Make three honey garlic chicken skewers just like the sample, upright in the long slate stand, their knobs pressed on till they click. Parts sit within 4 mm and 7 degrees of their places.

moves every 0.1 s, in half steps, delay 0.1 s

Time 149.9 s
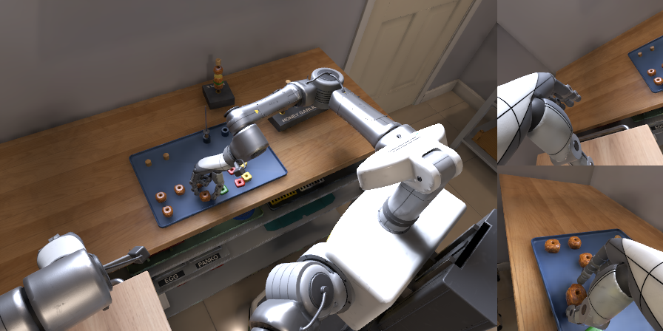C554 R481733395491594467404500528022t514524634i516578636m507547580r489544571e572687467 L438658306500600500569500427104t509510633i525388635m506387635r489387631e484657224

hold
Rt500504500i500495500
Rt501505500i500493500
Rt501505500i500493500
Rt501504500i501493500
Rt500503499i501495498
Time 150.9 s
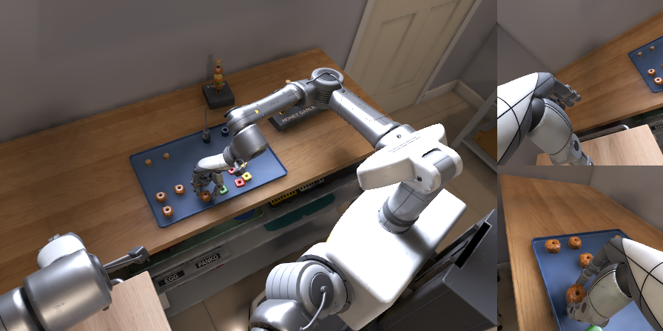C554 R481732395490594467404500528015t515528634i516571635m507547578r490544569e572686467 L438658306500600500569500427104t509510633i525388635m506387635r489387631e484657224

R520440517500504500500t501507499m500500497r500500497
R536440534500506500500m500500497r500501497
R554448551500508500500
R566458564500510500500
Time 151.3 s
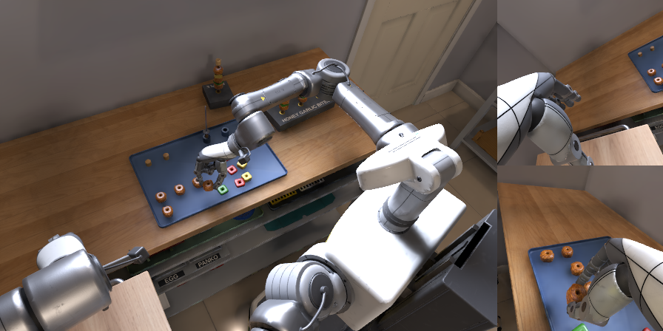C554 R485720399489594467405500531014t515529634i517571636m507547574r490544565e576679470 L438658306500600500569500427104t509510633i525388635m506387635r489387631e484657224

R573464572499512499500
R574466573499514499500m500500499
R574468573500514500500
R574468576501512499500
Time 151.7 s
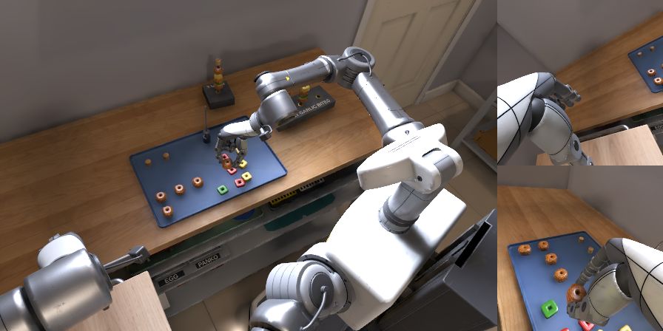C554 R499712414486594468408500539014t515529634i517571636m507547573r489545564e595673478 L439658306500600500569500427104t509510633i525388635m506387635r489387631e484657224

R575468575500512497500
R575468575499512499500
R575468575500514500500
R575470575500514500500
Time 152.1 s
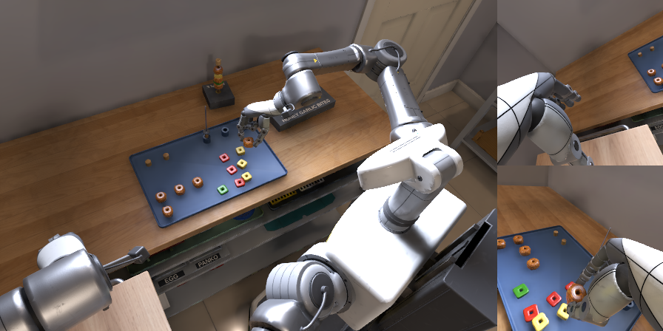C554 R514705430483594470412500548014t515529634i517571636m507547572r489545564e618668480 L438658306500600500569500427104t509510633i525388635m506387635r489387631e484657224

R575468575499512499500
R574468576500512497500
R574468576501514499500
R574470573500514500500
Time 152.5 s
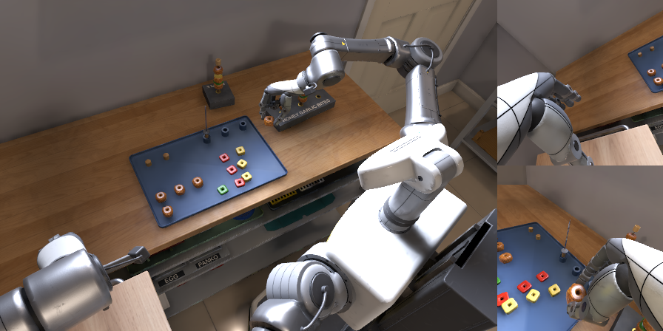C554 R530699446481594471417500556014t515529634i517571636m507547572r489545564e642663477 L439658306500600500569500427104t509510633i525388635m506387635r489387631e484657224

R574470573500512500500
R571470576500512500500
R570472577499514499500
R567474583500514500500
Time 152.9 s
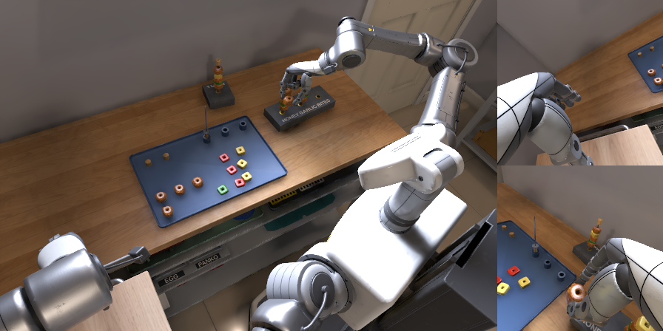C554 R547691465478594474424500565014t515529634i517571636m507547572r489545564e666656466 L439658306500600500569500427104t509510633i525388635m506387635r489387631e484657224

R564476585500512500500
R556478586501512499500
R548484586501514499500
R534492577500512500500
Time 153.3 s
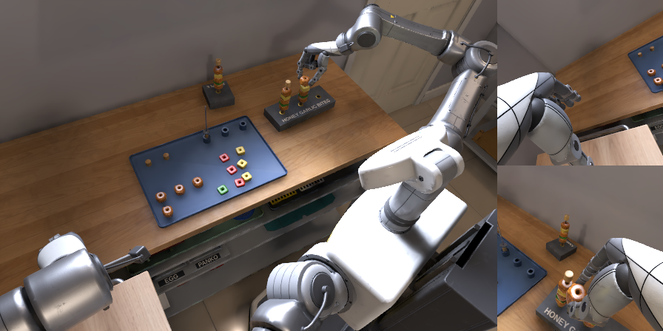C554 R558687482476594476430500571014t515529634i517571636m507547572r489545564e673652460 L439658306500600500569500427104t509510633i525388635m506387635r489387631e484657224

R521496562500508500500
R512498543
R506500524501504499500
R502500511
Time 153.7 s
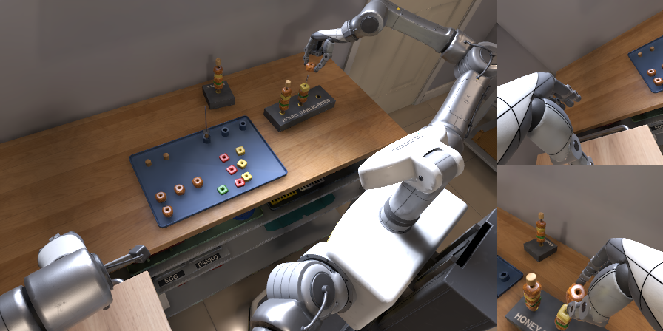C554 R563686496474594477434501575014t515529634i517571636m507547572r489545564e674653460 L439658306500600500569500427104t509510633i525388635m506387635r489387631e484657224

hold
hold
hold
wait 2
R500498497
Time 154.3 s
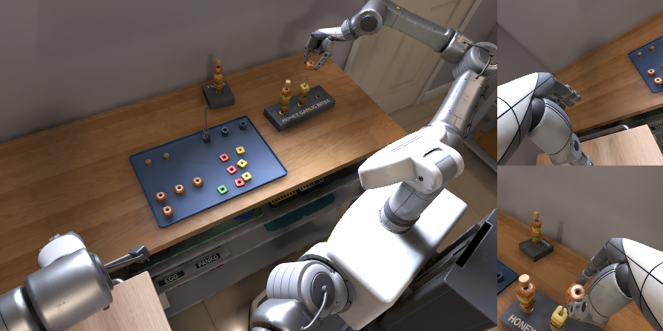C554 R563686497475594477435501576014t515529634i517571636m507547572r489545564e673653461 L439658306500600500569500427104t509510633i525388635m506387635r489387631e484657224

hold
hold
hold
R497506484501500501500
R493512474
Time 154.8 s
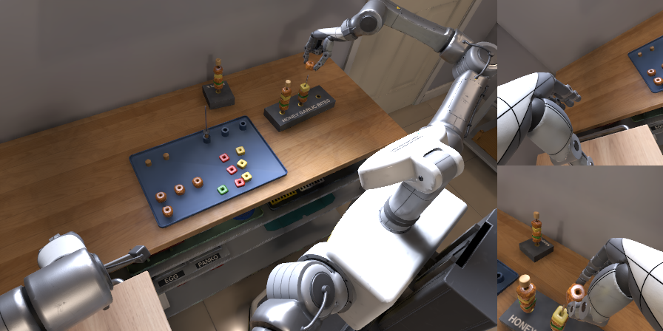C554 R563686497475594477435501576014t515529634i517571636m507547572r489545564e673653461 L439658306500600500569500427104t509510633i525388635m506387635r489387631e484657224

R495514480e504494496
R500516492
R501520499499500501500
R503528500
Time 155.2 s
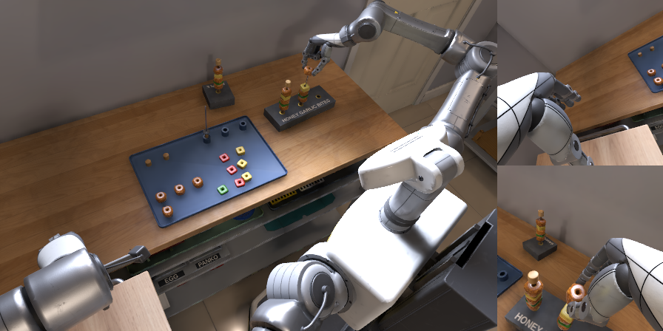C554 R562690494474594478435500576014t515529634i517571636m507547572r489545564e674652460 L439658306500600500569500427104t509510633i525388635m506387635r489387631e484657224

R501532499
R501536499
R499536499
R500532497
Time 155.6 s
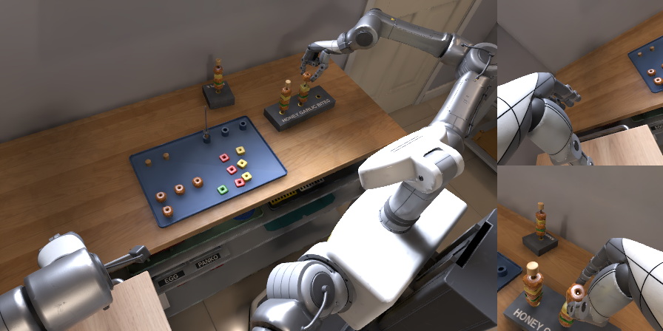C554 R562696494474594477435500576014t515529634i517571636m507547572r489545564e675654460 L439658306500600500569500427104t509510633i525388635m506387635r489387631e484657224

R501522499
R503512500
hold
hold
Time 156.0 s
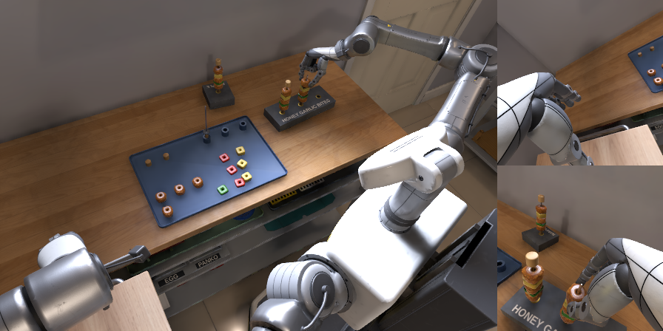C554 R562702494474594477435500576014t515529634i517571636m507547572r489545564e675655460 L439658306500600500569500427104t509510633i525388635m506387635r489387631e484657224

hold
Rt502505499i500496499
Rt500496501i499507502m500500501
Rt498483502i499520502m500500502r500500502
Rt495469500i499534499m500498504r500499505
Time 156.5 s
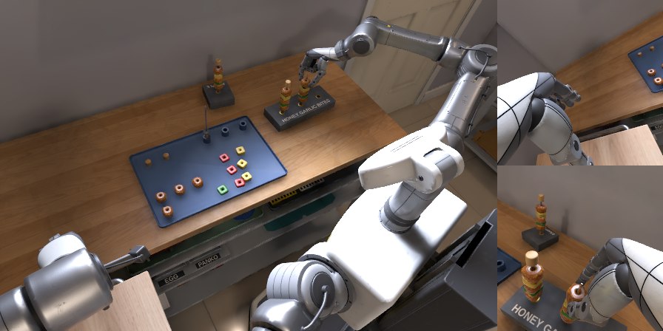C554 R562702494474594477435500576016t515528635i516573636m507547572r489545564e675655460 L439658306500600500569500428104t509510633i525388635m506387635r489387631e484657224

Rt495467498i501527498m499500507r500499506
Ri501518497r500499505
Ri501508498
hold
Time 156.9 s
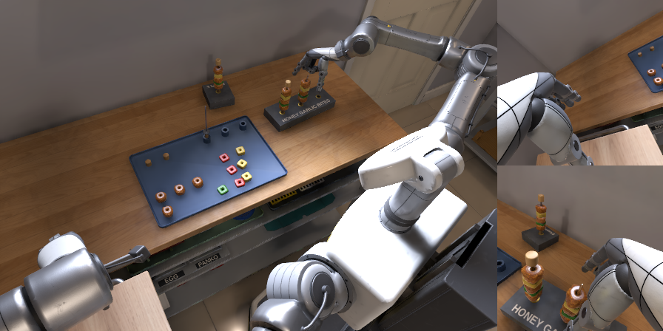C554 R562702494474594477435500576068t509493634i516608636m506547579r490543570e675655460 L439658306500600500569500427104t509510633i525388635m506387635r489387631e484657224

Rt500499500
R501486499t501506501i500496501
R501466499t502509501i500492501
R491446490t502511500i500490500
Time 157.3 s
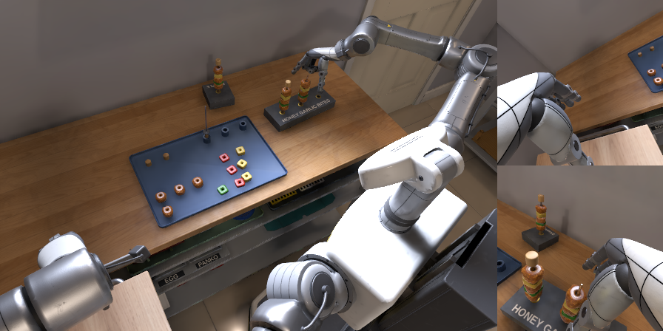C554 R562701494474594477435500576071t509492634i516611635m506547580r490543571e675655460 L439658306500600500569500427104t509510633i525388635m506387635r489387631e484657224

R472432474501500499500t502510500i500490500
R447442456503500497500t502509498i500491499
R425470441504500496500t502510495i500490496
R413492433504498496500t503510491i500490492e418514550
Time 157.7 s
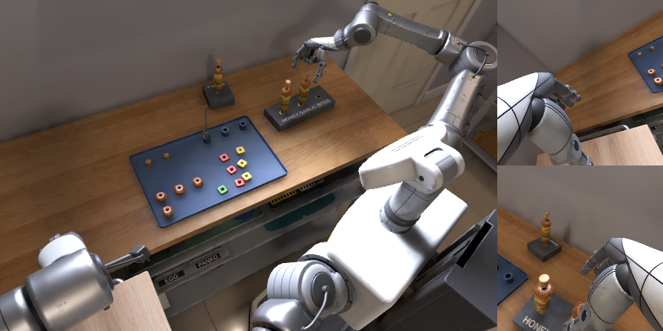C554 R556689489474594478435500576049t511506634i517597635m506547580r490543571e670654463 L439658306500600500569500428104t509510633i525388635m506387635r489387631e484657224

R410502430503498497500t503510490i500491490
R413506430503500497500t502509494i500491493
R414506429504500496500t502508497i501491496
R414506429504500496500t499499503i500499501r500500499
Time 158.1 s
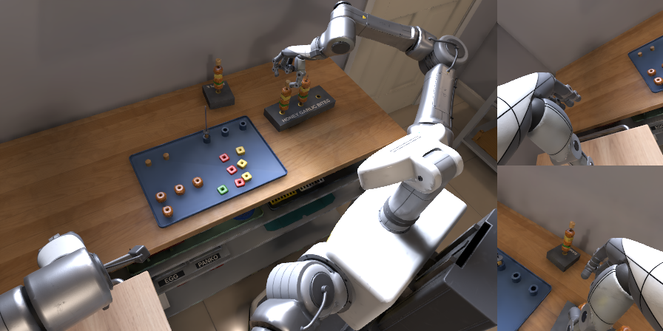C554 R537689474477595481435500576029t515520623i517583624m506547580r490543571e651657473 L439658306500600500569500428104t509510633i525388635m506387635r489387631e484657224

R413508430503500497500t499494503i500499500r499500500
R413508430503500497500t500497499i500498500
R413506430504500496500t500502497
R413506430504500496500t501504498r501500500
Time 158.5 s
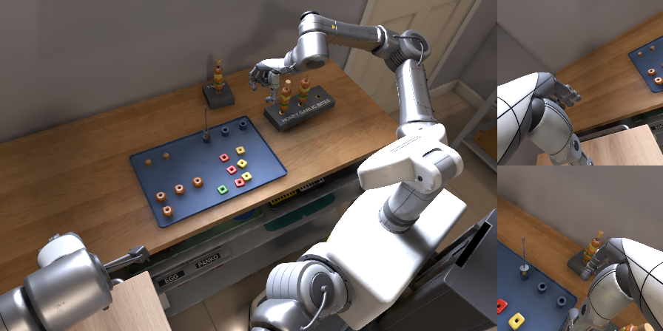C554 R518691459480596483435500576029t514518625i517578624m506547580r489543571e625658479 L438658306500600500569500428104t509510633i525388635m506387635r489387631e484657224

R413508430503500497500t501504499
R414510432503500497500
R414510435503498497500t501503500
R413516439503498497500t500501500i500497499
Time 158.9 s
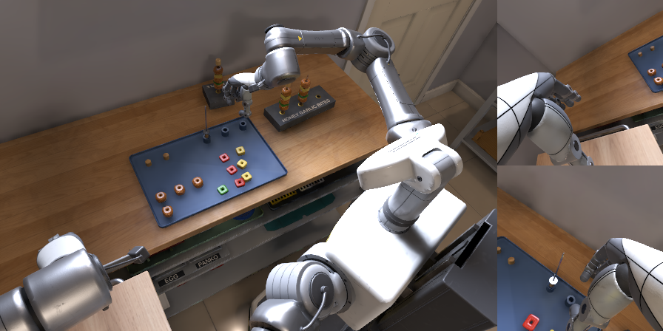C554 R496694443484598486435500576023t515523622i517577624m506547580r490543571e591657475 L438658306500600500569500428104t509510633i525388635m506387635r489387631e484657224

R412524444504500499500t500503499i501495498m500500497r500500497
R409532453504500499500t499500500i500499500m500500501r499500500
R408542464503500497500t500501500i500502500m500500501
R412552477503500497500i499503501r500500502
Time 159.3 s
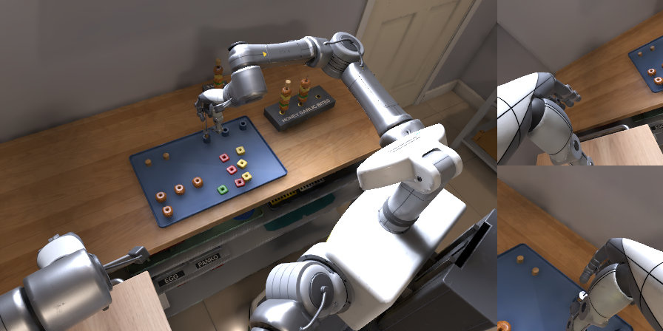C554 R478698432486598488435500576019t515525622i518574623m506547578r489543570e574658468 L438658306500600500569500428104t509510633i525388635m506387635r489387631e484657224

R414560488503500500500
R421568499503500500500
R429572510
R441566518501500501500
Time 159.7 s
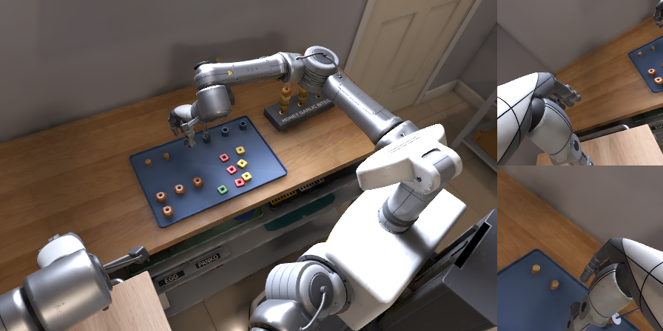C554 R459711428490599490435501576020t516525622i517577624m506547580r489543571e558664458 L438658306500600500569500428104t509510633i525388635m506387635r489387631e484657224

R458554519
R472536517503500503500
R487520512
R495510507
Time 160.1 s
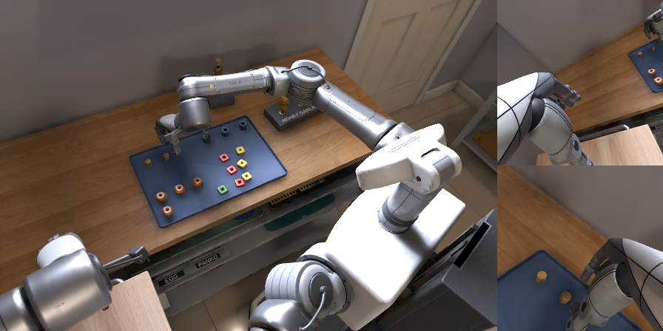C554 R449723431490599491435500576020t516525622i517577624m506547580r489543572e551670453 L438658306500600500569500428104t509510633i525388635m506387635r489387631e484657224

hold
hold
hold
hold
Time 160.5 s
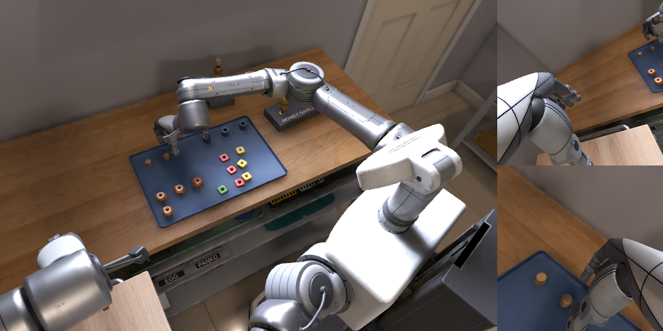C554 R448725432489599491435499576020t516525622i517577624m506547580r489543572e551671453 L438658306500600500569500428104t509510633i525388635m506387635r489387631e484657224

hold
R504498502
hold
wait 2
R501516499499498499500t500503500i500496500
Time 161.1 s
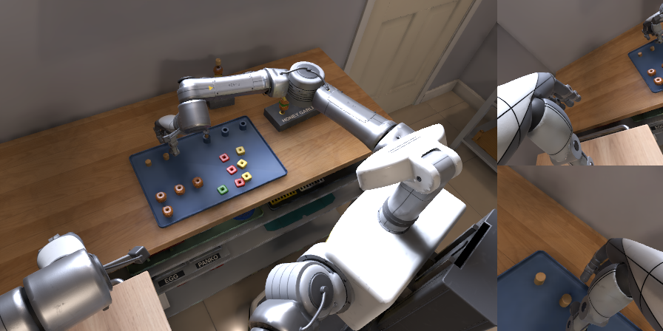C554 R448725433489599491435499576020t516525622i517577624m506547580r489543572e551671453 L438658306500600500569500427104t509510633i525388635m506387635r489387631e484657224

R499536496499496499500t501505500i501495500
R497544497500496500500i501495500
R497542497t500502500i500497499r500500499
R499530496t500503499i500495498m500500497r500500497
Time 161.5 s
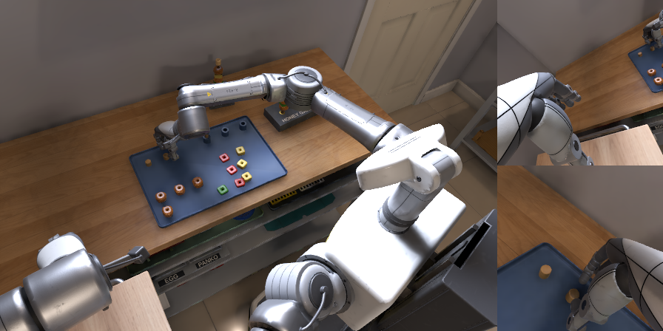C554 R447733432490599491433500574014t516529622i518572624m506547580r489543571e551675452 L438658306500600500569500428104t509510633i525388635m506387635r489387631e484657224

R500516497t500499500i500499500m500500501r500501500
R503506500t500502500i500497500m501500500r500501500
Rt500500501i500501501m500500502r500500502
hold
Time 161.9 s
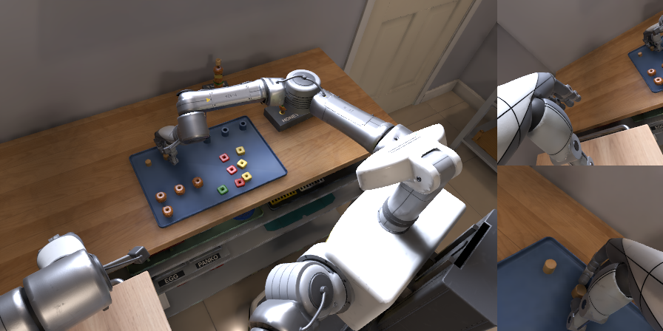C554 R447736432490599491433500574011t516531622i518569623m507547579r489544570e550678452 L438658306500600500569500427104t509510633i525388635m506387635r489387631e484657224

hold
Rt500502500i500498500
Rt501505500i500495500
Rt501505500i500495500
Rt501505500i501495500
Rt500501500i500499500
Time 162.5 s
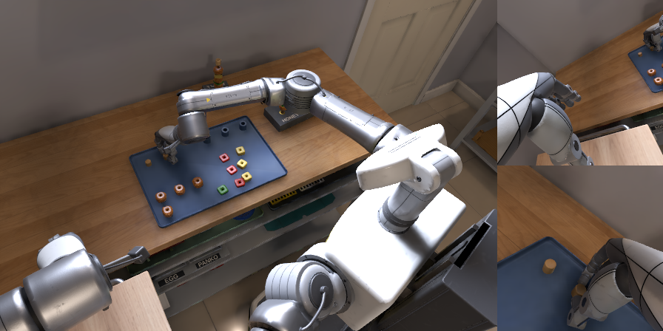C554 R447736432490599491433500574006t517534622i518567624m507547580r489543572e550678452 L438658306500600500569500428104t509510633i525388635m506387635r489387631e484657224

Rt500503499i500496498m500500499r500500499
Rt501506498i501493497m500500497r500500497
Rt500506498i501494497m500500496
R503494500t500507498i501494498m500500496r500500497
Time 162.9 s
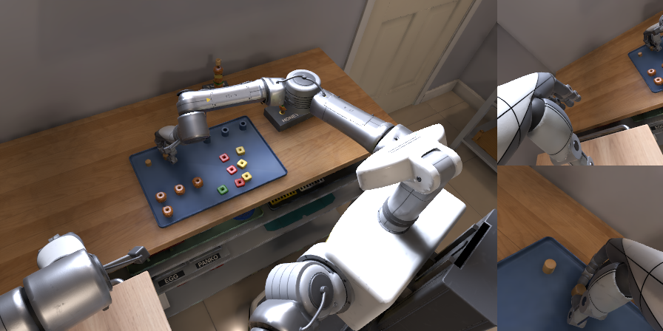C554 R447736432490599491433500574004t517535622i518565624m507547579r489544570e550678452 L438658306500600500569500427104t509510633i525388635m506387635r489387631e484657224

R503476500t501506498m500500497r500500497
R504454499m500500497r500500497
R514434501t500506498m500500497r500500497
R525424504e519466515
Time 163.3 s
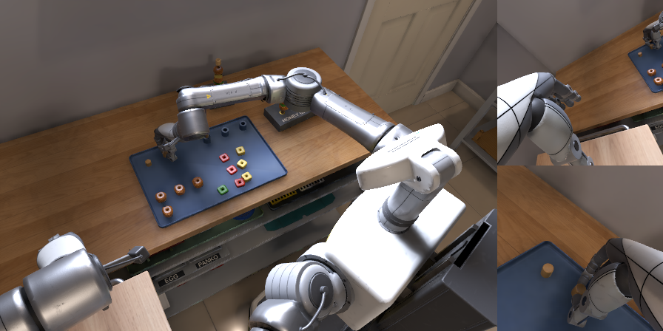C554 R447732432490599491433500574004t517536622i519565624m507547574r489544566e550675452 L438658306500600500569500427104t509510633i525388635m506387635r489387631e484657224

R542418511t500506498m500500497r500501497e527462524
R556416514e539462532
R567414518t500506498m500501497r500501497e548458535
R573414521499500499500
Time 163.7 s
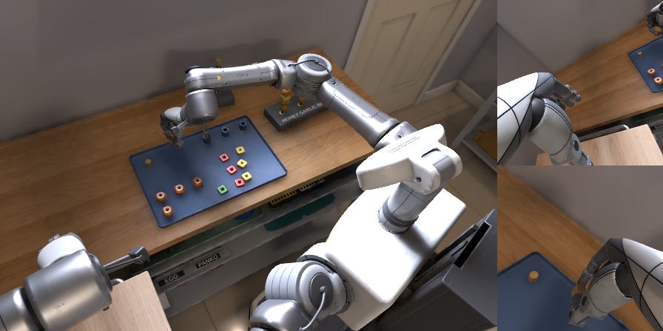C554 R455715434489599491433500574004t517536622i518565624m507547570r489544563e557666458 L438658306500600500569500427104t509510633i525388635m506387635r489387631e484657224

R580418523
R582422525m500501499r499502499
R586428530
R590436534
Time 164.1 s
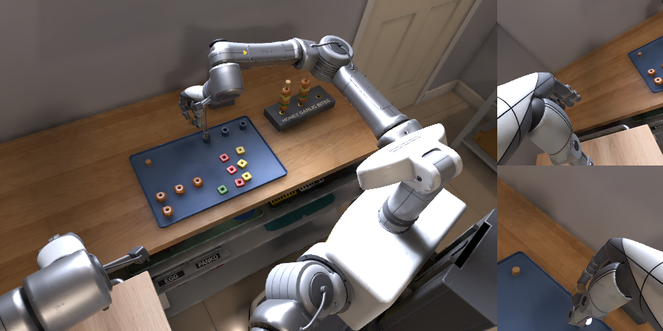C554 R471697439489599491433500574004t517536622i518565624m507548568r489545561e571657466 L438658306500600500569500427104t509510633i525388635m506387635r489387631e484657224

R594446542499502499500
R597456547
R598466552
R598476555
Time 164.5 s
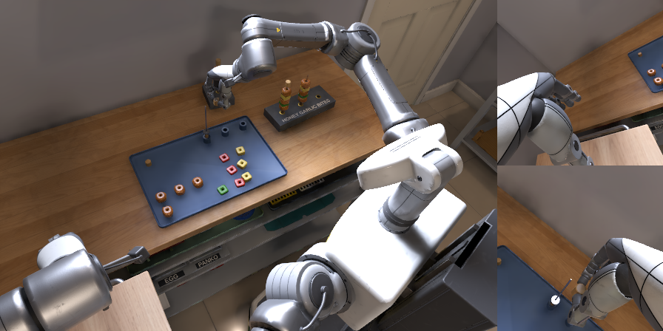C554 R490686447489599491434500575004t517536622i518565624m507549568r488547560e589651473 L438658306500600500569500427104t509510633i525388635m506387635r489387631e484657224

R598486557
R599494562500502497500
R599502565
R597510563
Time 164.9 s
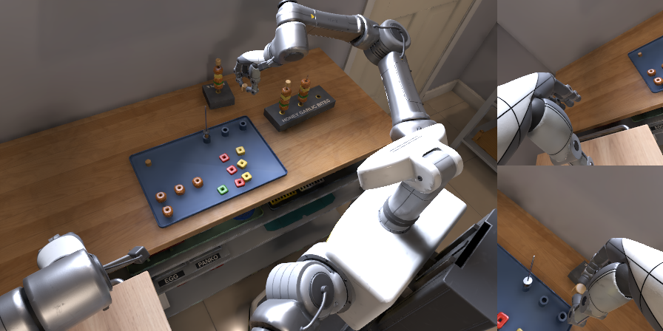C554 R511682460489599491434500575004t517536622i518565624m507549568r488547560e613651478 L438658306500600500569500427104t509510633i525388635m506387635r489387631e484657224

R594512563
R596512564
R596512564499502499500
R596512564
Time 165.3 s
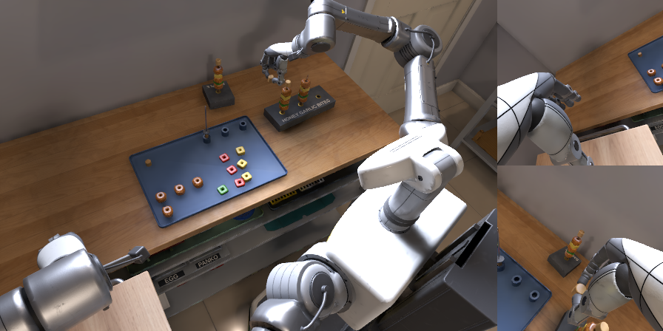C554 R531685474490599491434500575004t517536622i518565624m507549568r488547560e637653476 L439658306500600500569500427104t509510633i525388635m506387635r489387631e484657224

R593512564
R592512563
R582510555500502500500
R570508545
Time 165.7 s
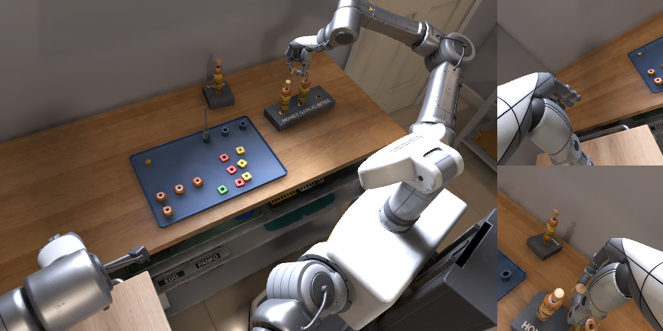C554 R551688488490599490435501576004t517536622i518565624m507549568r488547560e658654470 L439658306500600500569500427104t509510633i525388635m506387635r489387631e484657224

R551506532
R533504522
R518500511
R510500505
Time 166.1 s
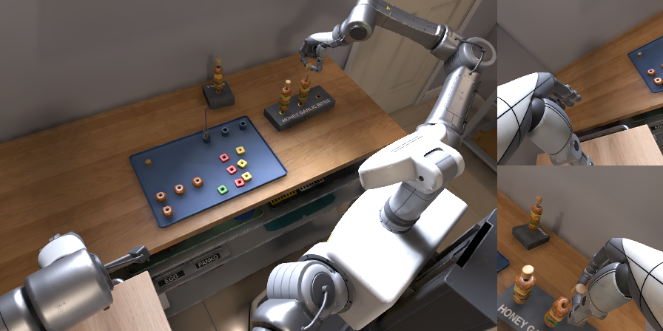C554 R562689496490599490435501576004t517536622i518565624m507549568r488547560e668652464 L439658306500600500569500428104t509510633i525388635m506387635r489387631e484657224

hold
R501498499
hold
hold
hold
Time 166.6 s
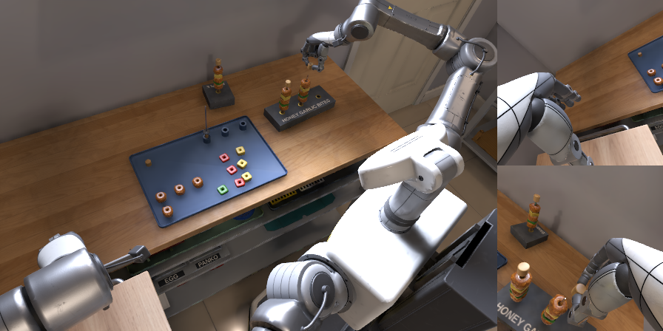C554 R563689496490599491435501576004t517536622i518565624m507549568r488547560e669652463 L439658306500600500569500427104t509510633i525388635m506387635r489387631e484657224

hold
R500500497
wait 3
R500504494501500501500
R498508489
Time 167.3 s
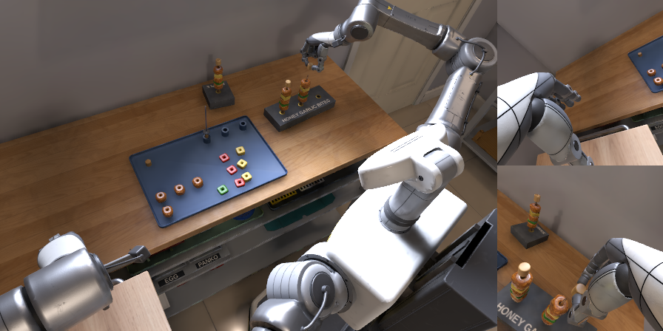C554 R563690496490599491435500576004t517536622i518565624m507549568r488547560e669652463 L439658306500600500569500427104t509510633i525388635m506387635r489387631e484657224

R498510486501500501500
R499510487501500501500
R500510492
R502510496
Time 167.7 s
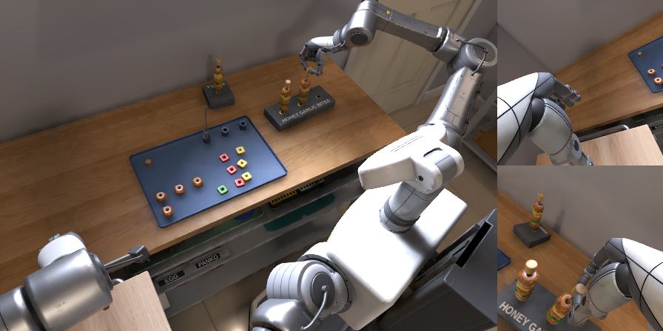C554 R562692494489599492435499576004t517536622i518565624m507549568r488547560e669652463 L439658306500600500569500428104t509510633i525388635m506387635r489387631e484657224

R503510500
R503510500
R501510499
R501510499
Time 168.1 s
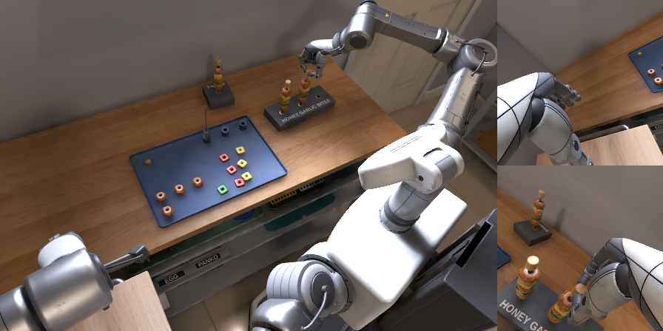C554 R562695494489599492435499576004t517536622i518565624m507549568r488547560e670652463 L439658306500600500569500427104t509510633i525388635m506387635r489387631e484657224

R501510499
R501508499
hold
Rt500505499i501493497
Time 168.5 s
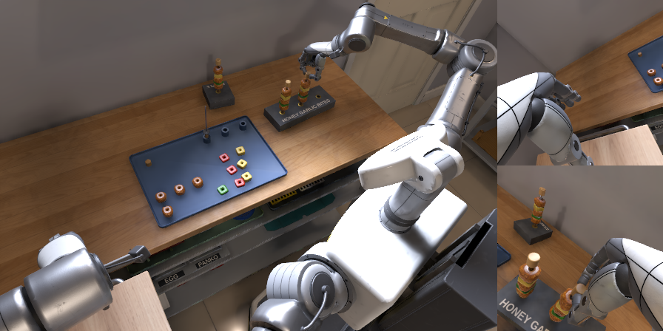C554 R562697494489599492435499576004t517536622i518565624m507549568r488547560e670653463 L439658306500600500569500427104t509510633i525388635m506387635r489387631e484657224

hold
hold
Rt500503499i500497498
Rt500500499i500501500
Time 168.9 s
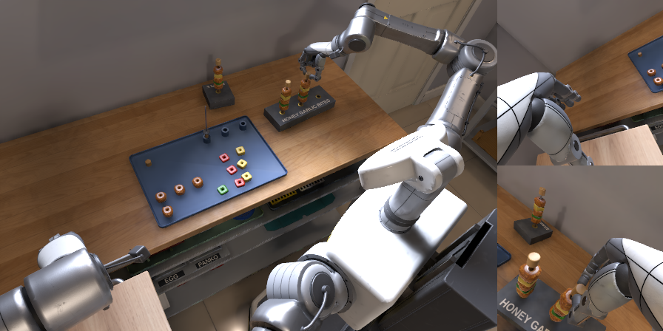C554 R562697494489599492435499576005t517536622i518565624m507549568r488547560e670653463 L439658306500600500569500427104t509510633i525388635m506387635r489387631e484657224

hold
Rt500499500i500501500
hold
Rt500499500i500501500
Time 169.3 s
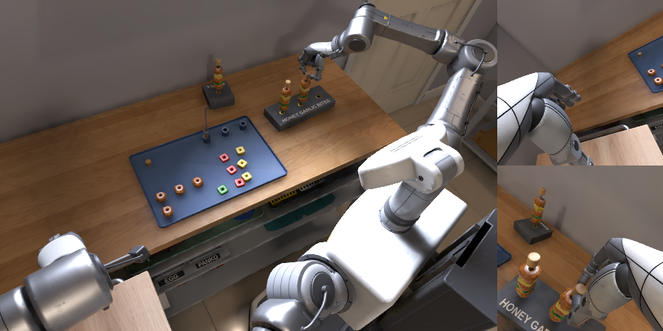C554 R562697494489599492435499576007t517534622i518567624m507549568r488547560e670653463 L439658306500600500569500427104t509510633i525388635m506387635r489387631e484657224

Rt499495500i499504500
Rt499496500
Rm500499504r500498504
Ri500501500m500498507r500499505
